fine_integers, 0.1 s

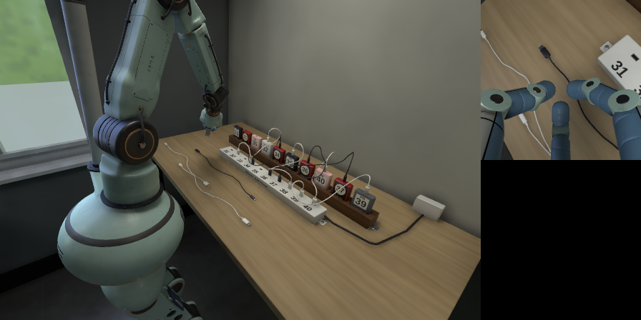R 372 262 173, 20 61 -77, 37 -77 -52, 14, tips 0 -15 146, 13 7 146, -13 7 147. Base. Camera -100 -619 556, 53 71 -48, 81 -58 3
37235,26238,17288,-24610,-3992,-4095,1412,0,-1494,14646,1336,740,14637,-1307,728,14680,0,0,0

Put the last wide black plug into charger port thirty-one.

36743,29064,15020,-24161,-2375,-2796,1412,0,-1474,14657,1315,767,14655,-1291,703,14618,2,1,0
